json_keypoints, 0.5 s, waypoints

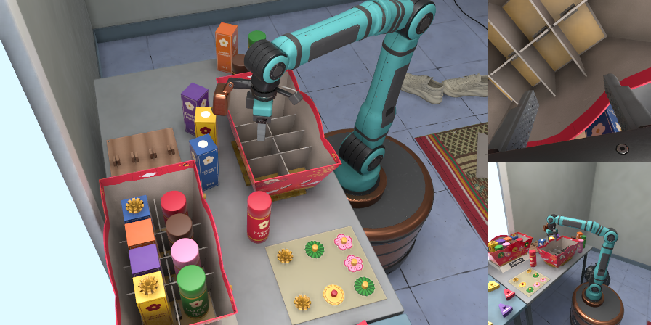R 566 8 213, 0 0 -100, 68 74 0, 69. Base. Camera 1160 734 1188, -38 -51 -77, -81 59 1
{"arm": {"points": [565.5, 7.7, 333.1, 535.9, -25.0, 212.9, 596.0, 40.6, 213.2]}, "base": [0.0, 0.0, 0.000]}

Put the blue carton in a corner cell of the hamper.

{"arm": {"points": [692.6, -61.2, 339.7, 644.1, -58.8, 219.6, 741.5, -63.2, 219.8]}, "base": [0.1, 0.0, 0.000]}
